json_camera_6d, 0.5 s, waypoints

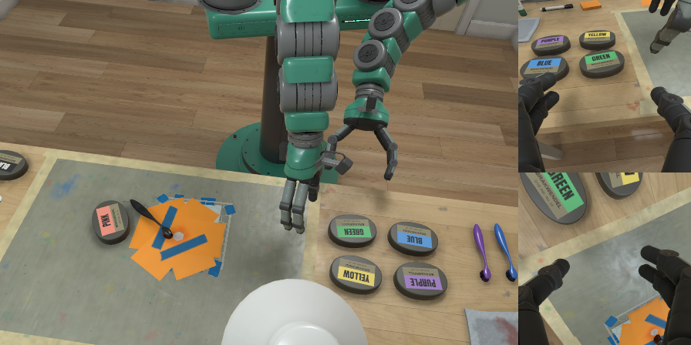R 84 68 818, 4 83 55, -44 51 -74, 79, tips 0 -49 145, 12 47 146, -12 47 146. L 206 -11 902, -19 95 -23, -97 -15 19, 105, tips 0 61 145, 12 -60 147, -12 -60 147. Camera 747, 5 -64 -77
{"right": {"position": [0.084, 0.068, 0.818], "rotation": [0.899, 0.213, -0.383, -0.436, 0.513, -0.739], "gripper": 0.079, "thumb": [0.000, -0.049, 0.145], "index": [0.012, 0.047, 0.146], "middle": [-0.012, 0.047, 0.146]}, "left": {"position": [0.206, -0.011, 0.902], "rotation": [-0.149, -0.258, -0.955, -0.970, -0.149, 0.191], "gripper": 0.105, "thumb": [0.000, 0.061, 0.145], "index": [0.012, -0.060, 0.147], "middle": [-0.012, -0.060, 0.147]}}

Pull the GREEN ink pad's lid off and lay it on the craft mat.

{"right": {"position": [0.183, 0.077, 0.815], "rotation": [0.999, 0.037, 0.025, -0.013, 0.770, -0.638], "gripper": 0.078, "thumb": [0.000, -0.049, 0.145], "index": [0.012, 0.047, 0.147], "middle": [-0.012, 0.047, 0.147]}, "left": {"position": [0.206, -0.011, 0.902], "rotation": [-0.149, -0.259, -0.954, -0.970, -0.149, 0.192], "gripper": 0.105, "thumb": [0.000, 0.062, 0.146], "index": [0.012, -0.061, 0.147], "middle": [-0.012, -0.061, 0.147]}}
